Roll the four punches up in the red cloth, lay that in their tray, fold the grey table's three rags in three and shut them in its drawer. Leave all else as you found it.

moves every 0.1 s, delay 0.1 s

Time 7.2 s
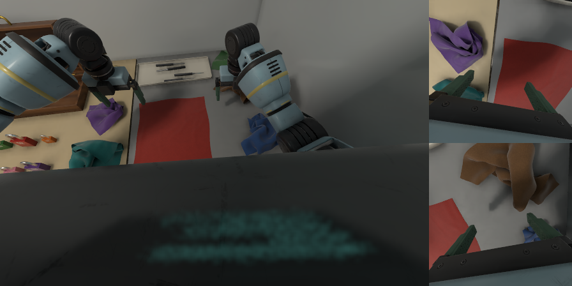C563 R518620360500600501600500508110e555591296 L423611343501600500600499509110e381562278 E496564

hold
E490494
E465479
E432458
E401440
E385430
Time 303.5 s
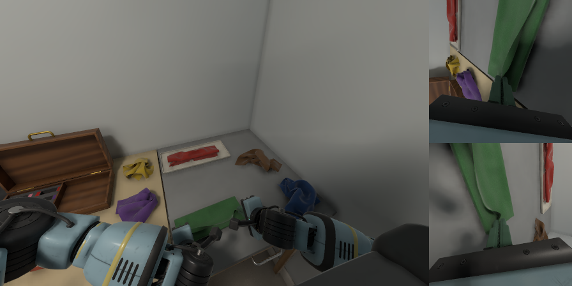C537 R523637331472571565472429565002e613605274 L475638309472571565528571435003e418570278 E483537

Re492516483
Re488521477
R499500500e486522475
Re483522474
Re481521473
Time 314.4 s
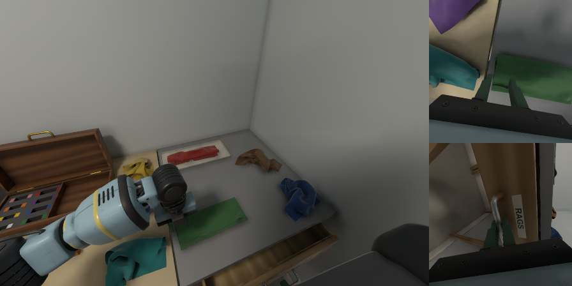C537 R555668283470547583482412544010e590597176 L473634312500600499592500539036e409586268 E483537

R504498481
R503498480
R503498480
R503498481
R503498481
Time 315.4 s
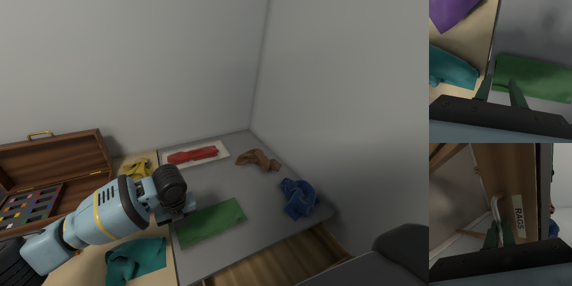C537 R561668267470547583482412543010e574588166 L473634312500600500592500539036e409586268 E483537

R502498483
R501498485
R500498489500498502500
R499498492
R498498494
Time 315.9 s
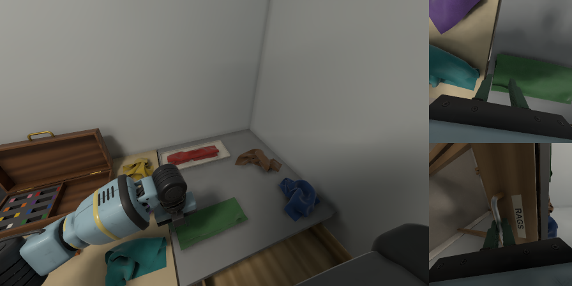C537 R563668261469546583482411542010e571585164 L473634312500600500592500539036e409586268 E483537

hold
hold
R500500499500500500500
hold
hold
hold
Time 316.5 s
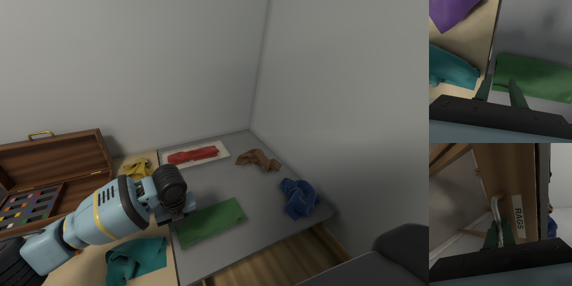C537 R564668261468546583482411542010e572585164 L473633312500600500592500539036e409586268 E483537

R500500499500500500526
hold
hold
hold
R499499499
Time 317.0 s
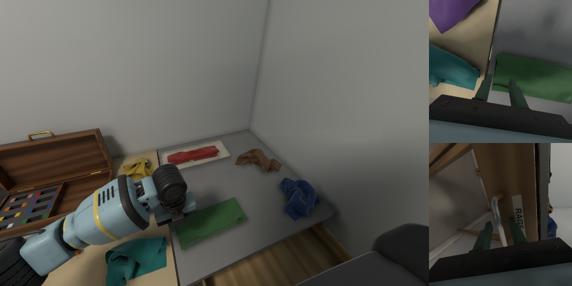C537 R564668261468546583481411542036e572585164 L473633312500600500592500539036e409586268 E483537

R499498496499500501500
R500496493
R503494490500500501500
R504493488e504489496
R505493487e508486495
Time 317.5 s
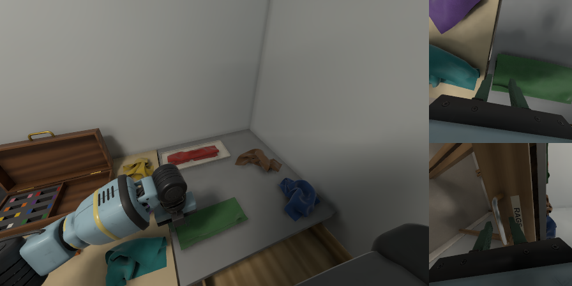C537 R564666258468546583483411543036e571583163 L473633312500600500592500539036e409586268 E483537

R505494488e503489496
R503496492e498493497
R501497496e499497499
Re501499500
hold
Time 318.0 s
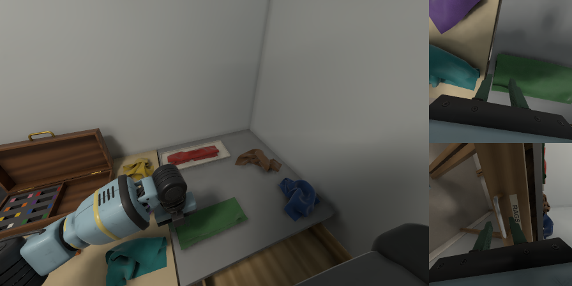C537 R566664253467546583483411543036e573578161 L473634313500600500592500539036e410586268 E483537

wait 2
R500499500 L500501500
R500496501 L500502500
R500491502e505495498 Le502493495
R499487502501499500500e508492496 L500501500e504487492
R499484502e510490495 L501500500e506482490
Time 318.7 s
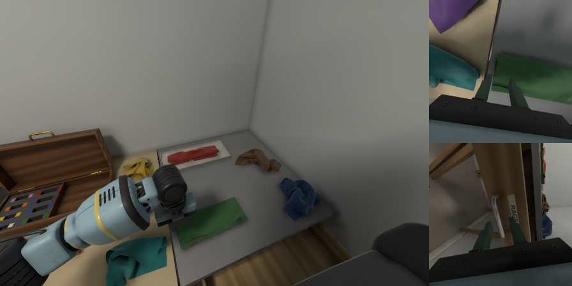C537 R565663255467546583483411543036e573577161 L473636313500600499592500539036e410587268 E483537

R500484500500500500500e511489493 Le508484488
R500483500e511489492 L500501500e509481488
R500484499e513490492 L500501500e509483488
R501487498e513491492 L500501499e508486490
R501491497499500500500e511493494 L500499499e506490493
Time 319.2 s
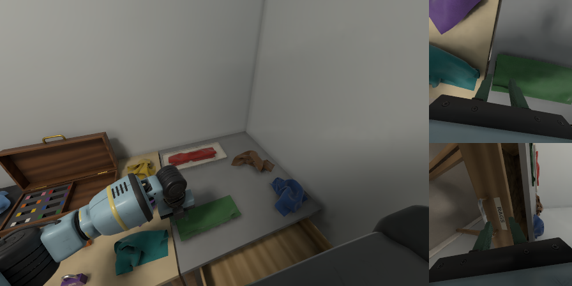C537 R562665266467545583483410541036e576583168 L469646325500600500592500539036e410588274 E483537

R501496497e508495496 L500499500e503494496
R501499497499500500500e505497498
Re502499500
hold
hold
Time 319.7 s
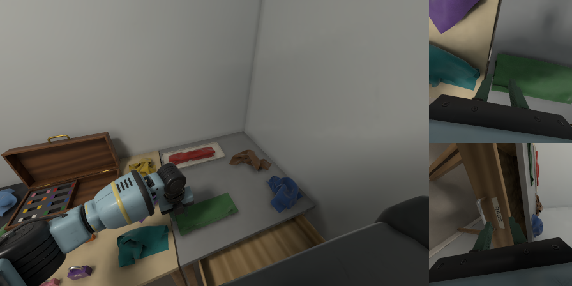C537 R561665270467546582483411543036e578584171 L468649329500600499592500539036e411587276 E483537

R500499501500500500500
R499498502
R499496504
R497490509
R495482516
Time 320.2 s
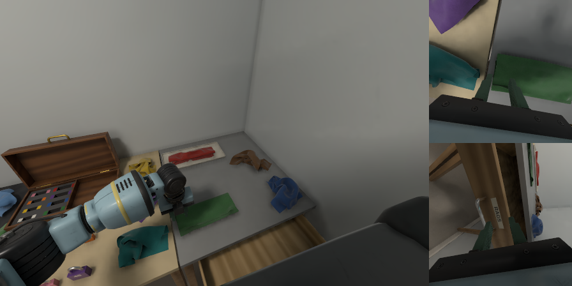C537 R560664270467546582483411543036e579583171 L468649329500600500592500539036e411587276 E483537

R492478523
R490479528500501500500
R488484533499501500500
R486489535498500499500
R484492537498500499500
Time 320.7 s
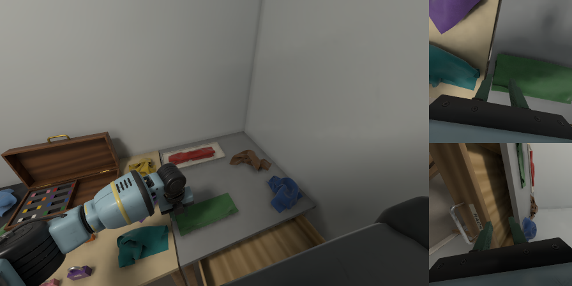C537 R556655283468547582483412544036e594585177 L468649329500600500592500539036e411587276 E483537

R484494537497500499500
R484495537497500499500
R484495536497500499500
R484495535496501500500
R484495533493502501500
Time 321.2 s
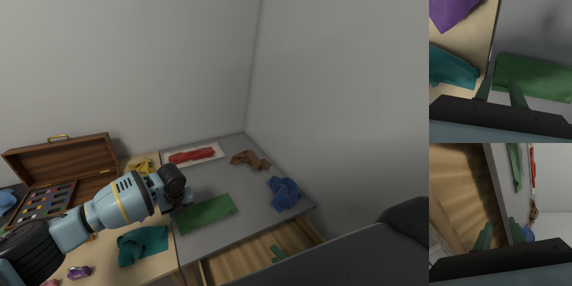C537 R547651303469551580482414548036e613599204 L468649329500600500592500539036e411587276 E483537

R484495530491505503500
R485496526489508504500
R485497523487509505500
R484496522487509506500
R485496522487509506500
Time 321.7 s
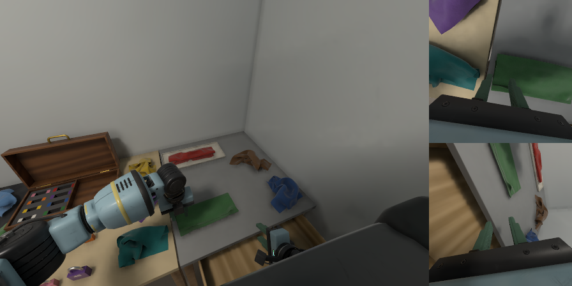C537 R539649318474563573493423563036e612613227 L468649329500600500592500539036e411587276 E483537

R485496522486510507500
R485497522486510506500
R485496521487510506500
R487497519488511506500
R489498516488512505500
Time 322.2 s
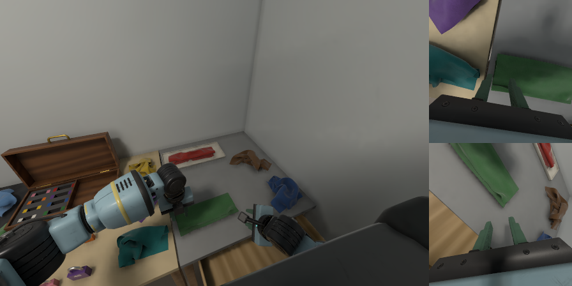C537 R531647330478577560514441580036e597624245 L468649329500600500592500539036e411587276 E483537

R490499514489512504500
R492499513490513504500
R493499512489514504500
R492499511489514503500
R492499511489513503500
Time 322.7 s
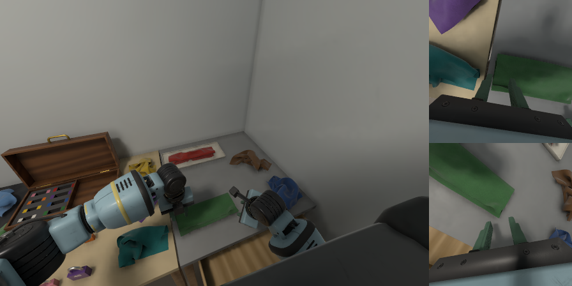C537 R526646337483586548538461584036e581630256 L468649329500600500592500539036e411587276 E483537

R492499511490513503500
R492499511490514504500
R492499511490514504500
R492500511490514503500
R493501510490514502500
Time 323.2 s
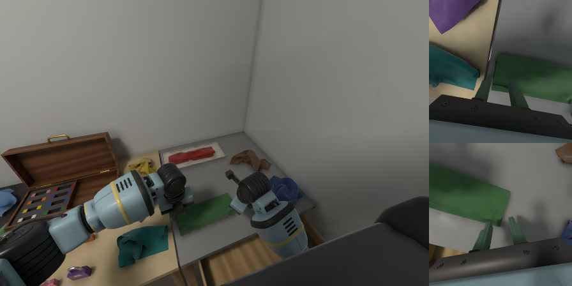C537 R522646343487593534561480577036e566630266 L468649329500600500592500539036e411587276 E483537

R494501509491515501500
R496502508491516500500
R496503508492516500500
R496503508492515500500
R496503507492515500500
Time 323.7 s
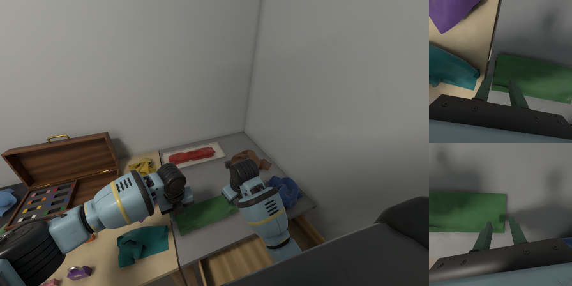C537 R518647348493598520581494559036e553627275 L468649329500600500592500539036e411587276 E483537

R496502506493514500500
R497502505495511500500
R498501504497506500500
R499501502498503500500
hold
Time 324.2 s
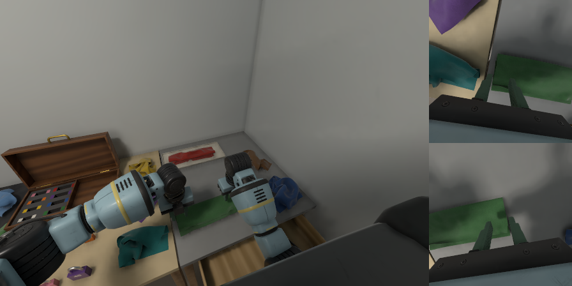C537 R517649351496599510592500540036e546624280 L468649329500600500592500539036e411587276 E483537

hold
hold
R501501499 L500502500501500499500
R501503499 L500503499502500499500
R502506499499499502500 L499507498504500499500
R502508499498499504500 L500510498505500498500
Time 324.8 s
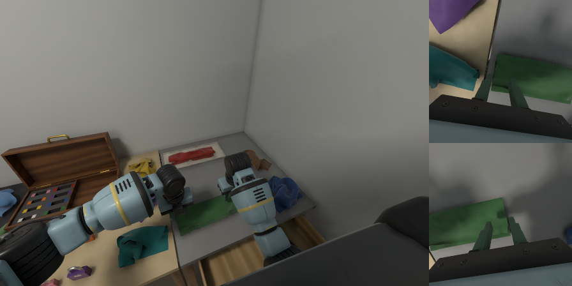C537 R517649351496599509592500539036e546624280 L468649329501600501592499539036e410588276 E483537

R502511498497500504500 L500513497506500498500
R502512498498500503500 L500513497506500498500
R502512499499499502500 L500513498504500498500
R501511499499499502500 L499512499502500499500
R500508500 L499509500
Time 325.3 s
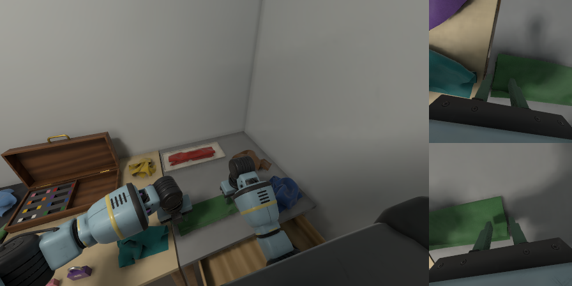C537 R518655350490599506591507540036e548625278 L468656328504599511592492539036e407592271 E483537

R500505500 L500505500501500500500
hold
L500501500
hold
hold
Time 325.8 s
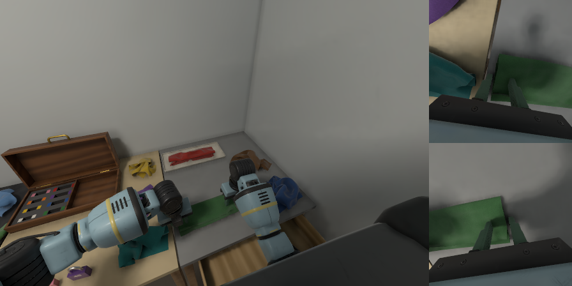C537 R518657350489599505591508541036e548625277 L468658327504599512592491539036e407593270 E483537

hold
R500501500 L500501500
R500502500 L500503500
R500503500 L501504500
R500504500 L501503500
R499504500 L501504500
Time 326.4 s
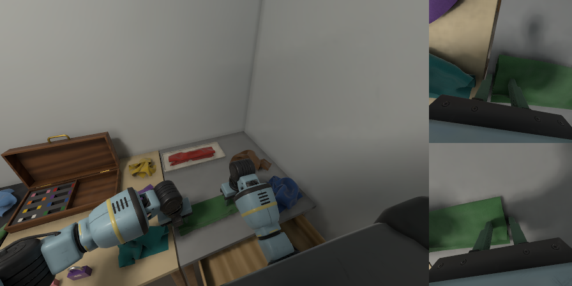C537 R518658350489599505591508540036e548626277 L468659328504599512592491539036e407594271 E483537

R499503501
R499504501
hold
L501503500
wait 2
R499503501500500501497 L501503500500500499497
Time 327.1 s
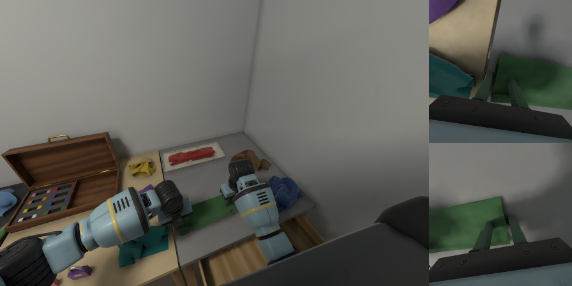C537 R518658351490599505591507540036e548625278 L468659328504599512592492539036e408594271 E483537

R499502500 L501503501
R498502500 L502503501
R497502499500500501497 L503502501500500499497
R496502499 L504502502
R496502499499500501497 L504502502501500499497
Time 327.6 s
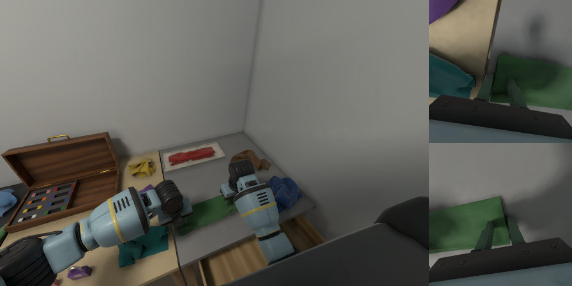C537 R518658350490599506591507540031e548626277 L468659328504599511592492539032e408594271 E483537

hold
R496501499500500501497 L502502501501500499497
L502502501
R497502499500500501497 L503502501500500499497
R498502499
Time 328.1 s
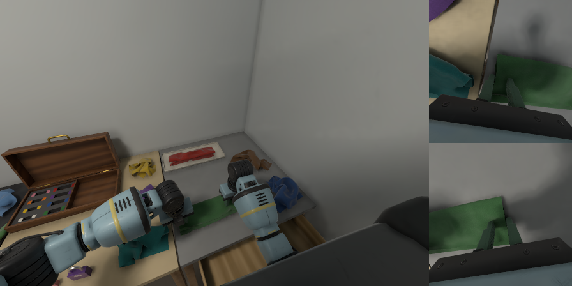C537 R517658350490599505591507540023e548626277 L469659328504599512592492539024e408594271 E483537

R498502499500500501497 L503503501500500499497
R497503499
R497503499499500500497 L502503501500500500497
L503503502
R498503499500500500497 L502503501500500500497
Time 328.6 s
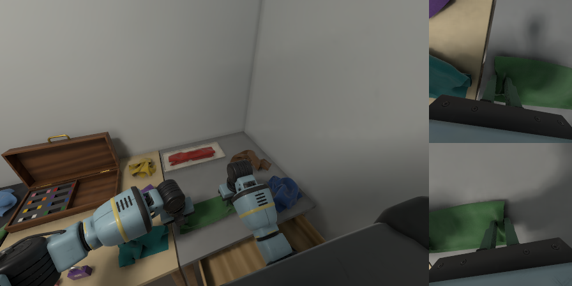C537 R516658350489599505591508540018e547626277 L470659329504599511592492539019e409594272 E483537

R498503499 L502503501
R498503499500500500497 L501503501500500500497
L501503501
R499503500500499500497 L501503500500500500497
R498503499 L501503501
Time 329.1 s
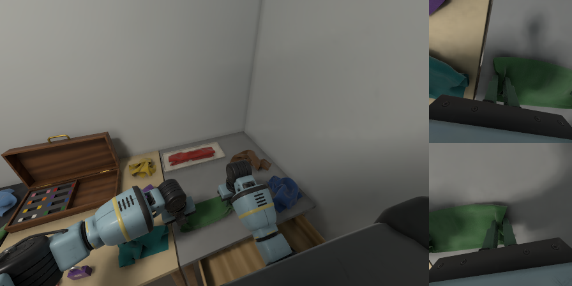C537 R515658349489599505591508540011e546626277 L471659329505599512592491539011e410594272 E483537

L501503501500500500497
hold
R499503500
L500503500
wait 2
R500503500499500500497 L500503500500500500497
hold
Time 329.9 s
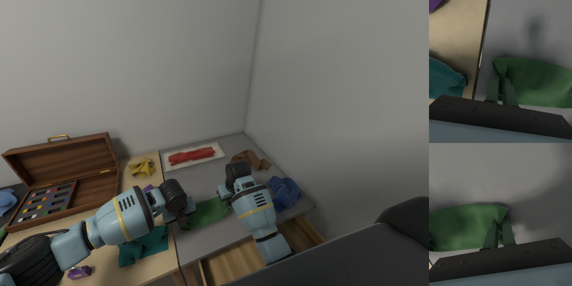C537 R514658349489599505591508541010e546626277 L471659329505599512592491539010e410594272 E483537

R500503500500500500497 L500503500500500500497
L500503500499500500504
hold
hold
hold
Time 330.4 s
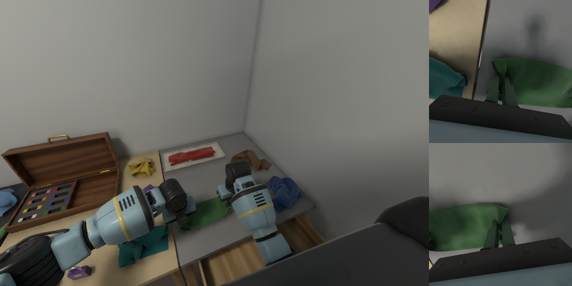C537 R514658349489599505591508541009e546626277 L471659329505599512592491539009e410594272 E483537

hold
R500501500 L499502500
R501499500 L499499500500500501500
R501494500 L499494500500499501500
R502488500 L500488499
R503484498 L501485497
R505484495499500500500 L503485495500500500504
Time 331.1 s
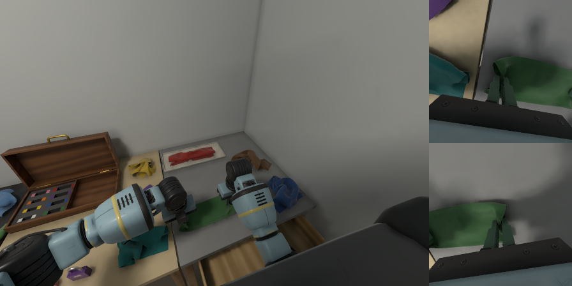C537 R515655349489599505591508541009e546625277 L471655329504599512592491539007e410593272 E483537

R507486491 L505486492
R509487490e511503498 L507488490
R509491490500501500500e539502507 L508491489
R509495488e549500509 L509494489
R511497485e539499503 L510495488
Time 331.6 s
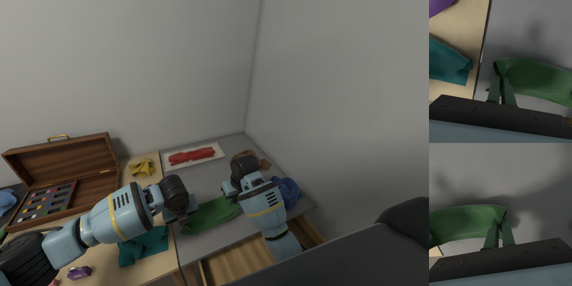C537 R519648344489599505591508540009e554626278 L475649324505599512592491539006e409592273 E483537

R511498484e529500498 L511498486499501501500
R511499483499500500500e526501495 L511500484
R512500484499501500500e523501494 L511500484
R512499485e523499493 L511499485
R512500484e524498493 L512500485500501500500
